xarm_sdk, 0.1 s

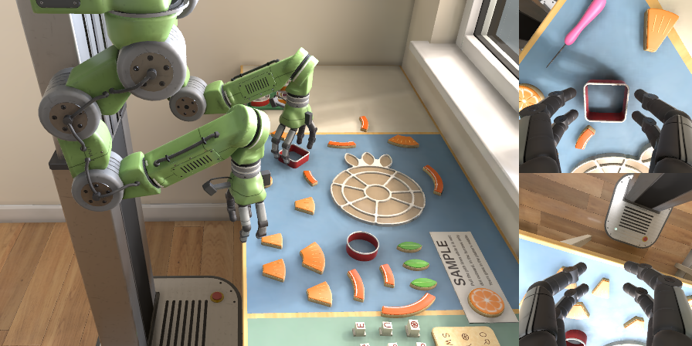R 239 -182 69, 0 0 -100, -33 95 0, 53, tips 18 -34 146, 18 35 146, -18 35 146, -18 -35 147. L 376 166 35, -1 0 -100, 70 72 -1, 84, tips 19 49 147, 18 -50 147, -18 -50 147, -18 50 147. Base. Camera 232 -1008 825, 3 80 -60, 100 -3 2
right.set_servo_cartesian([239.4, -182.0, 68.8, -180.0, 0.2, -160.9])
right.set_gripper_position(357)
right.move_thumb(18.3, -34.3, 146.1)
right.move_index(18.4, 34.7, 146.1)
right.move_middle(-18.4, 34.7, 146.3)
right.move_ring(-18.4, -34.6, 146.6)
left.set_servo_cartesian([376.2, 166.2, 35.2, -179.7, -0.4, 136.0])
left.set_gripper_position(564)
left.move_thumb(18.6, 49.3, 146.9)
left.move_index(18.4, -50.4, 146.7)
left.move_middle(-18.4, -50.3, 146.8)
left.move_ring(-18.4, 50.0, 146.5)
base.move(0.0, 0.0, 0.0)

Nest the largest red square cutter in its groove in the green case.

right.set_servo_cartesian([239.7, -182.0, 68.7, -179.9, 0.2, -160.9])
right.set_gripper_position(360)
right.move_thumb(18.3, -33.9, 146.1)
right.move_index(18.4, 34.6, 146.2)
right.move_middle(-18.4, 34.1, 146.4)
right.move_ring(-18.4, -34.2, 146.7)
left.set_servo_cartesian([375.7, 166.5, 24.9, -179.8, -0.4, 135.9])
left.set_gripper_position(436)
left.move_thumb(18.6, 40.4, 146.8)
left.move_index(18.4, -40.9, 146.7)
left.move_middle(-18.4, -41.3, 146.8)
left.move_ring(-18.4, 40.8, 146.5)
